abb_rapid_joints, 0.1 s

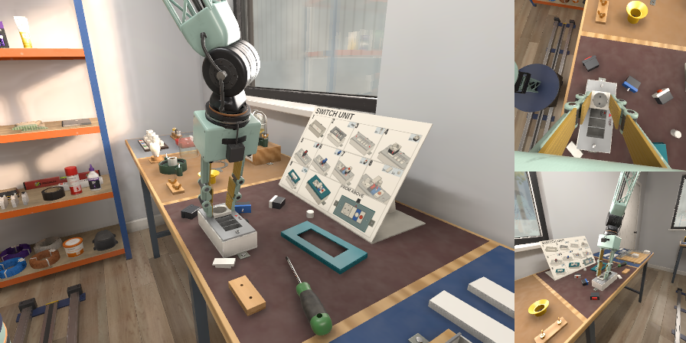R joints 18 33 120 32 38 45, 645 -79 77, 0 35 -94, 100 -1 0, 46. Torso joints 92. Base. Camera 412 -710 390, 45 83 -33, 87 -48 -3
MoveAbsJ [17.6,32.8,119.9,32.2,38.2,45.3], vmax, fine, tool0;
g_MoveTo 46.2;
Set_torso [91.7];
Set_base [0.0,0.0,0.0];

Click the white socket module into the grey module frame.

MoveAbsJ [17.4,33.5,120.2,32.5,37.0,45.5], vmax, fine, tool0;
g_MoveTo 25.0;
Set_base [0.1,0.1,0.0];
